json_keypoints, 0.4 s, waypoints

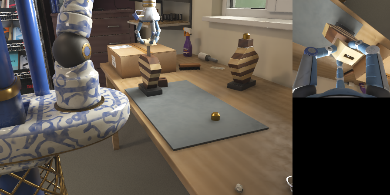R 419 309 259, -2 3 -100, 1 100 2, 40, tips 0 -21 142, 30 11 145, -30 11 145. Base. Camera 28 -791 431, 29 89 -36, 94 -33 -4
{"arm": {"points": [421.4, 305.5, 379.2, 418.6, 278.3, 258.5, 419.5, 338.8, 260.0], "thumb": [0.0, -20.7, 141.8], "index": [30.4, 11.2, 145.2], "middle": [-29.6, 11.0, 145.0]}, "base": [0.0, 0.0, 0.000]}

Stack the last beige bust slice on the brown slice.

{"arm": {"points": [421.5, 305.6, 375.8, 418.9, 285.9, 255.3, 419.6, 331.4, 256.5], "thumb": [0.0, -20.6, 142.8], "index": [9.4, 9.0, 138.2], "middle": [-7.8, 8.7, 138.0]}, "base": [0.0, -0.1, 0.000]}
